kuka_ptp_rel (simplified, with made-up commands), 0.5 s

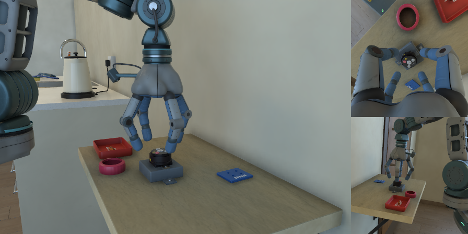R joints -23 66 6 109 0 65 -38, 463 -163 78, 0 0 -100, 100 -8 0, 76, tips 0 -47 158, 47 0 157, 0 48 158, -47 0 158. Torso joints 541. Base. Camera 127 -651 250, 60 77 -21, 79 -62 0

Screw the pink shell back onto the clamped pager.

PTP_REL {A1 -1.92, A2 1.72, A3 -11.08, A4 11.20, A5 -0.45, A6 -0.22, A7 -32.46}
GRIP(76.4)
